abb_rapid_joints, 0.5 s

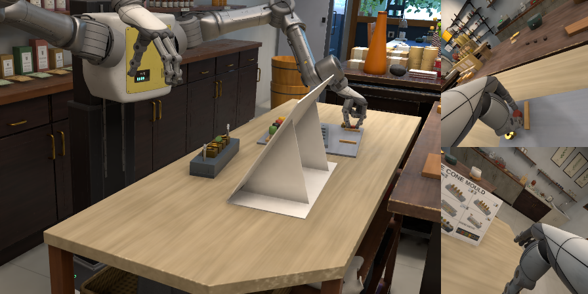R joints 91 103 -75 98 -81 67 -162, 561 -450 1144, 0 0 -100, 100 0 0, 104, tips 9 -10 133, 25 112 135, 6 113 135, -11 113 131. L joints 93 77 -122 104 51 -52 111, 676 493 867, 0 0 -100, -73 -68 0, 6, tips 16 -35 134, 17 -67 135, 7 -47 79, -11 -43 71. Torso joints 650. Base. Camera 1300 -1254 1337, -54 78 -31, 81 58 4
T_ROB_R: MoveAbsJ [91.4,103.1,-74.5,98.0,-81.1,66.8,-162.3], vmax, fine, tool0;
T_ROB_R: g_MoveTo 103.7;
T_ROB_R: Set_thumb [8.8,-10.0,133.1];
T_ROB_R: Set_index [24.9,112.3,134.9];
T_ROB_R: Set_middle [6.5,112.7,135.3];
T_ROB_R: Set_ring [-11.4,113.1,131.3];
T_ROB_L: MoveAbsJ [92.6,77.2,-122.3,103.9,50.8,-52.5,110.6], vmax, fine, tool0;
T_ROB_L: g_MoveTo 5.6;
T_ROB_L: Set_thumb [16.0,-35.3,134.0];
T_ROB_L: Set_index [17.0,-66.9,135.0];
T_ROB_L: Set_middle [7.0,-47.2,78.9];
T_ROB_L: Set_ring [-10.7,-43.3,70.5];
Set_torso [650.4];
Set_base [0.0,0.0,0.0];

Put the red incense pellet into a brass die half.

T_ROB_R: MoveAbsJ [91.4,103.1,-74.5,98.1,-81.1,66.8,-162.3], vmax, fine, tool0;
T_ROB_R: Set_thumb [8.8,-9.9,133.1];
T_ROB_R: Set_index [24.9,112.2,134.9];
T_ROB_R: Set_middle [6.5,112.7,135.4];
T_ROB_R: Set_ring [-11.4,113.0,131.4];
T_ROB_L: MoveAbsJ [101.5,80.2,-122.8,109.9,56.7,-57.6,106.0], vmax, fine, tool0;
T_ROB_L: g_MoveTo 0.0;
T_ROB_L: Set_thumb [16.9,-42.0,132.6];
T_ROB_L: Set_index [17.8,-61.2,133.6];
T_ROB_L: Set_middle [7.1,-47.3,73.4];
T_ROB_L: Set_ring [-10.7,-43.3,64.6];
